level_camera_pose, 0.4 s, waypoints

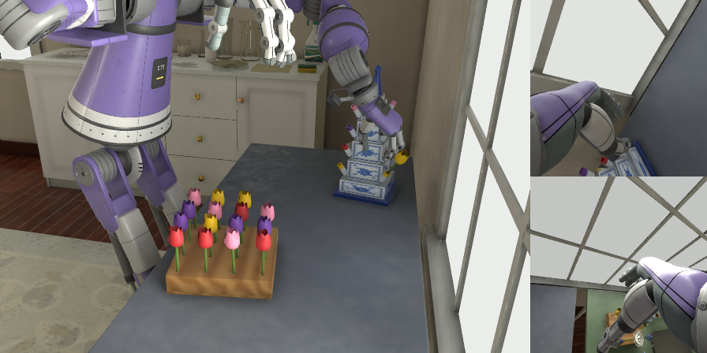R -20 96 594, 0 100 0, 73 0 -68, 96, tips 15 -12 123, 21 106 124, 4 106 125, -13 107 122. L 265 417 1109, -1 91 42, -89 -20 41, 36, tips 15 -21 124, 24 -72 126, 6 -72 125, -10 -40 66. Base. Camera 622, 0 40 92, 100 -1 0
R495524398500600500573500432096t500500500i500500500m500500500r500500500 L566604527499591542411480541036t500500500i500500500m500500500r500500500 B500500500

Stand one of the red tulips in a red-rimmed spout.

L532606510503597522419489558036t500499500m500499499
